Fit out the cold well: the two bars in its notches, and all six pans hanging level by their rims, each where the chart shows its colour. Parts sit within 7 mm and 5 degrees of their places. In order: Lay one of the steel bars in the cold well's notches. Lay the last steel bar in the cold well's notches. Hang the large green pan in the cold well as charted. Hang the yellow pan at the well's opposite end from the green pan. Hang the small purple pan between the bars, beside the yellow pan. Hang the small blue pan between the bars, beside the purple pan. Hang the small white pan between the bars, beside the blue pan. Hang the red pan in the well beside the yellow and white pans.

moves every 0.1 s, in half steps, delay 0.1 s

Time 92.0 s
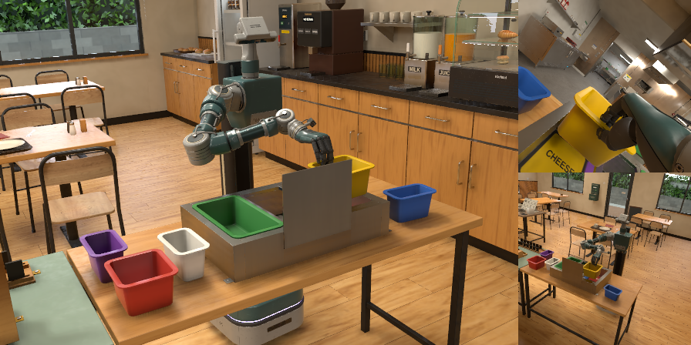C518 R557631679532586460557448436000t516538623i522553626m504551625r488549621l473549609e445622705

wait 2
R501512507497502501500
R504526511495502502500e503510504
R505548513495502502500e501518507
R504560511495500502500
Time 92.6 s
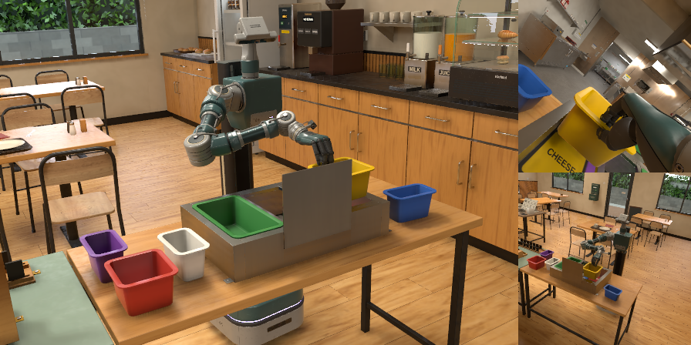C518 R557634680531585458557448436000t516538623i522553626m504551625r488549621l473549609e445623705

R503576508
R502578505497500501500
R502576505
R500562504e496526513
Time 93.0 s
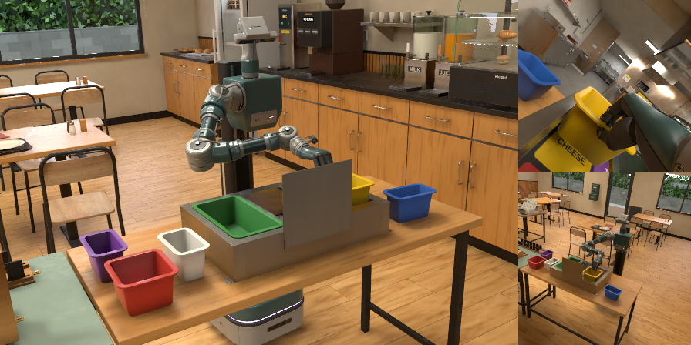C518 R557646681530585457558448437000t516538623i522553626m504551625r488549621l473549609e445630708

R499546502e496516509
R500530500t498518493i498484493m500499500l501499500e497510505
R503518499e501506503
R503508499
